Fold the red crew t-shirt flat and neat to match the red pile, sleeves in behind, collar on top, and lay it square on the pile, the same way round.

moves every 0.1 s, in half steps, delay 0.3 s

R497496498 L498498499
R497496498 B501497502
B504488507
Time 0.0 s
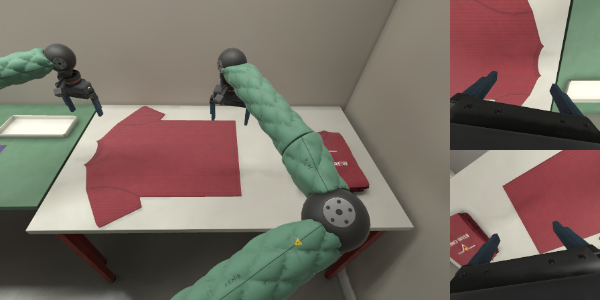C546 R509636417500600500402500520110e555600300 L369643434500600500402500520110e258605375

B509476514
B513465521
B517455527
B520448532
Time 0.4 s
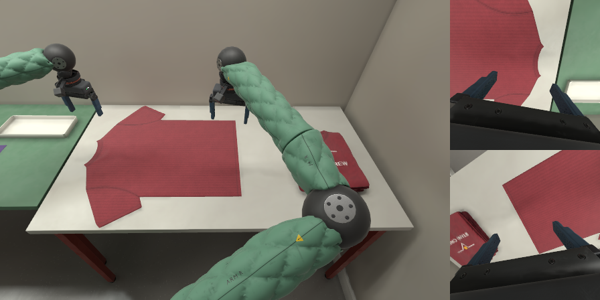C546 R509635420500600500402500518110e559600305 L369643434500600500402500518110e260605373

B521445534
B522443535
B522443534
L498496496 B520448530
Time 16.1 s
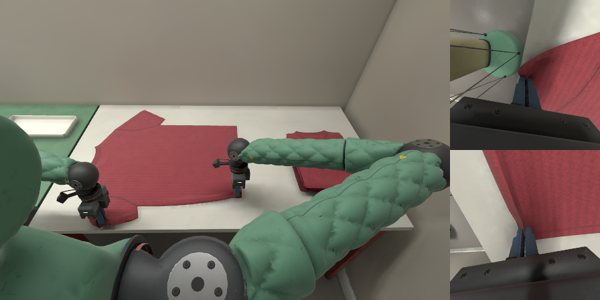C546 R518702384501598480497520598005e615596333 L396697350501598480497520598004e277602359

R497480510494500501500 L497444528494500501500
R499480512494500501500 L498446536494500501500
R500482510493500500500 L497452538493500500500
R499482512494500498500 L497454543493500500500
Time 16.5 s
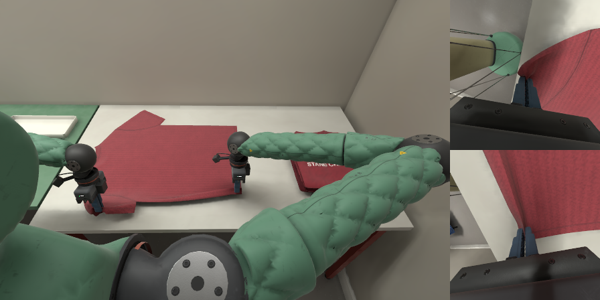C546 R518698386501597475497525597005e614594335 L396685355501597475497525597004e275594358

R496482515494500498500 L496456545493500500500
R496486515493500500500 L497464548493500500500e513484510
R498488516490500500500e484498531 L495468549493500500500e514484511
R498488516490500500500e481492531 L497470553490500500500e512488514
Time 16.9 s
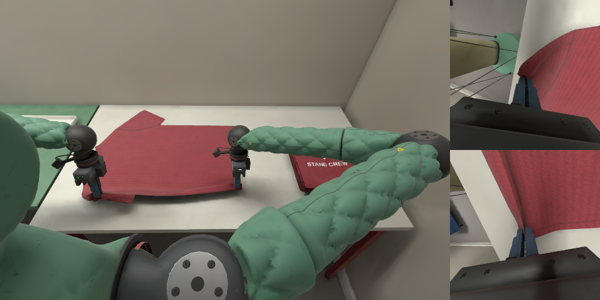C546 R518694389501596471497529596005e613593338 L396675364501596471497529596004e275590358

R498486516490500500500e479492534 L497472553490500500500e515492516
R498490516491500498500 L496480555490500500500e520498520
R498490516491500498500 L496482552493500500500
R499494512 L495486539496500499500
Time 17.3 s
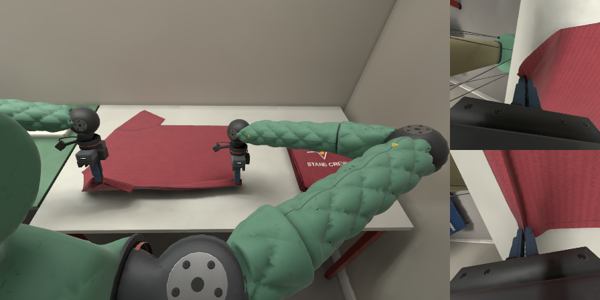C546 R518692392501594465497535594005e610592342 L395668375501593464497536593004e278586360

R498494509496498499500 L498490526497500500500
hold
R498496499 L499498502
hold
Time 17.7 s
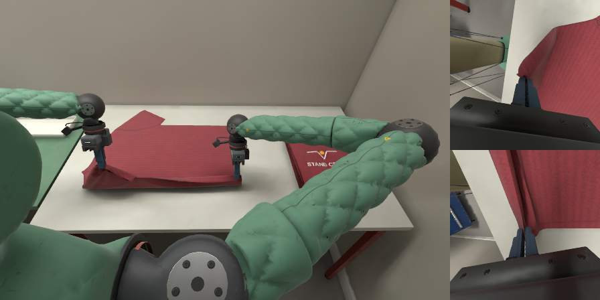C546 R518692396501592460497540592005e608592345 L395665386502592460497540591004e280586362

hold
hold
hold
hold
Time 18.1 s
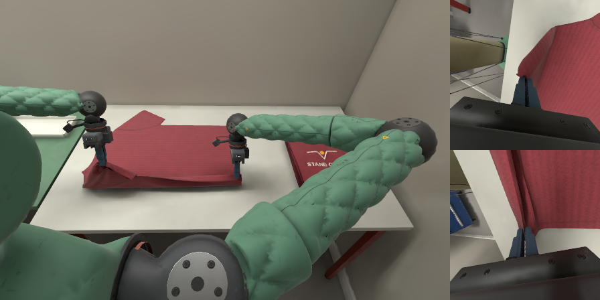C546 R518691396502591459496541591005e608592345 L395665387501591459497541591004e280586362

R499496502 L498496506498500499500
R499496504497500500500 L497496518496500499500
R497496510493500500500 L496498532493500500500
R496496515490500500500 L496500545490500500500
R498496519487500500500 L497500558487500500500e530508530
R500496520486500499500 L496502565486500499500e541508536
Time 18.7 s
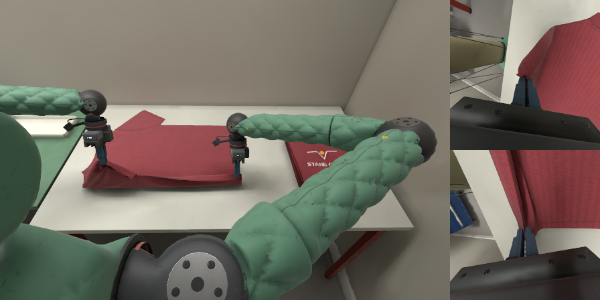C546 R518691397502591458496542591005e607592347 L395665389501590457497543590004e281586363

R499494522484500498500e469508541 L495504569486500499500
R497496520484500498500e462506547 L497508570486500499500
R496496522486500499500 L495516569486500499500
R497504520484500498500 L495532566486500499500
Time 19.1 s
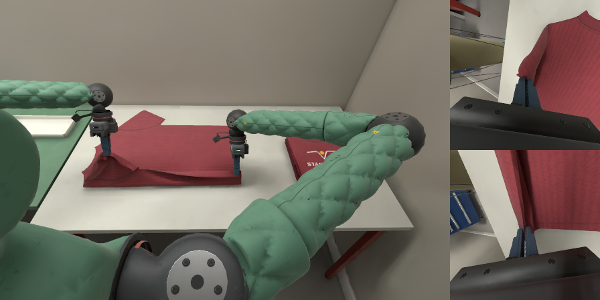C546 R518691402502586449497551586005e603593352 L394666402502586449497551586003e288588369

R498504519484500498500 L496538565486500499500e556536545
R497508518484500501500e463516542 L497544563484500501500
R498508516484500501500e465524539 L497550558484500501500e545530529
R498514513486500499500 L496558552487500500500
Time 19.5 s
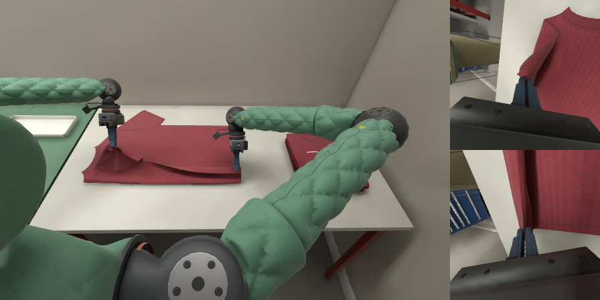C546 R517692407502580440497560580005e597593359 L394670417503580440497560580003e296594376

R496508515486500499500 L497554550486500499500
R499512512486500499500 L497562543486502499500
R498514509487500498500 L496562532487500500500
R498514506491500498500 L498556523492500501500
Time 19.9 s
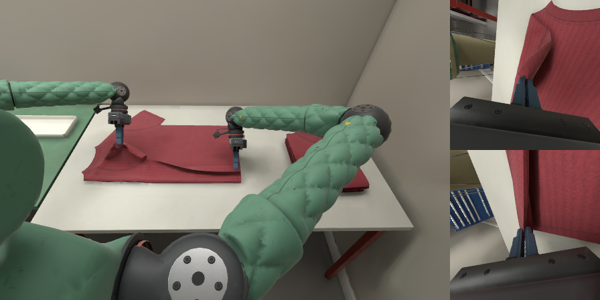C546 R517694410502573431497569573005e592596365 L393681430503572431497569572003e307601383

R498512503493500500500 L498548516494500501500
R499508502494500501500 L499538512496502499500e548536519
R499506502496500499500 L496526505
L498518503498500499500
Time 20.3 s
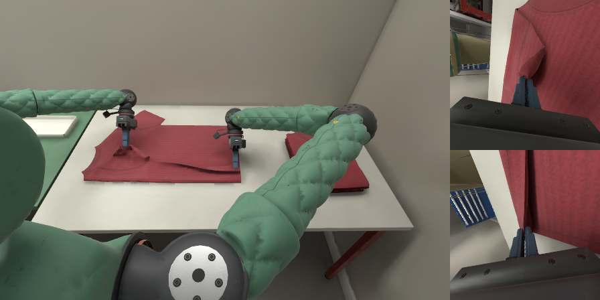C546 R517698413503566425498575566005e588600369 L393695437503565424497576565003e316612387

R498500499
hold
hold
R498496499
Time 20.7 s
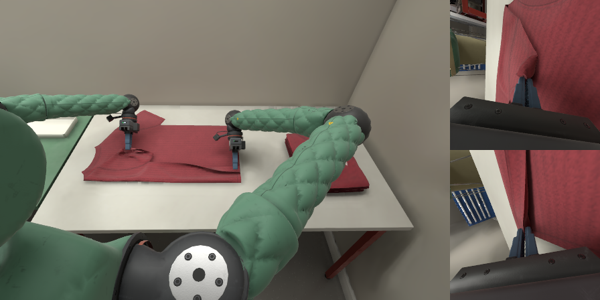C546 R517700413503564423498577564005e587601370 L393700439503564423498577564003e318614388

hold
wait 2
R498496499500500500522 L500498497500500500522
hold
hold
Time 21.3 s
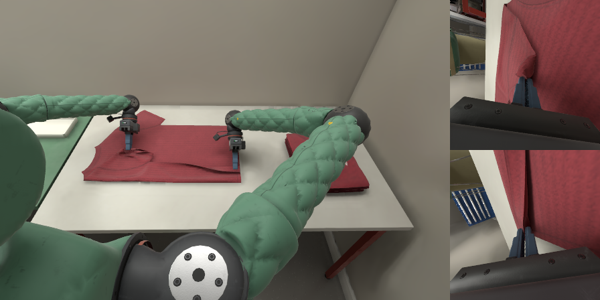C546 R517700413503564423498577564005e587601370 L393700439503564423498577564003e318614388

hold
L497498498
hold
hold
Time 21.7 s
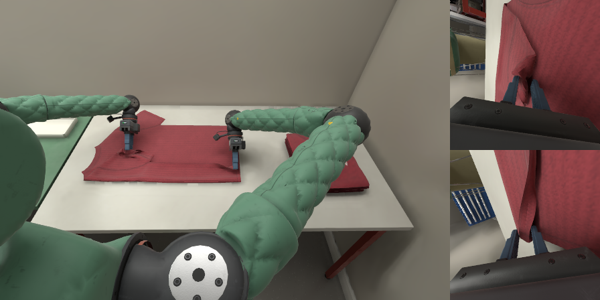C546 R517700413503564423498577564027e587601370 L393700439503564423498577564025e319614388

R498496503 L498496503
R497496510 L499496512
R497494520 L499496522
R498494529 L497494530
R497492533e463506529 L496492535502500501500
R497490533e465502529 L497490533
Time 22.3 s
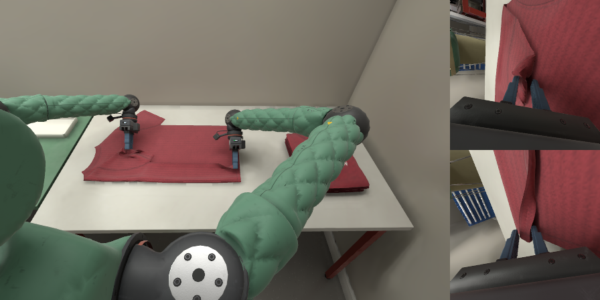C546 R517699415503564423498577564027e585601371 L393700440503564423498577564025e320615389

R499486532504500501500 L499486532504500501500
R498484529506500499500 L495488529506500499500e539510515
R498476526 L498476526
R497484518503500500500 L498484516503500500500
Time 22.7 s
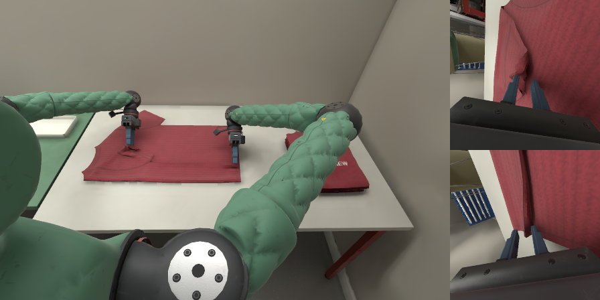C546 R517699423502564424498576564027e581601374 L393699448503565424497576565025e326615391

R498492509 L498492509
L498494503502500501500
hold
hold
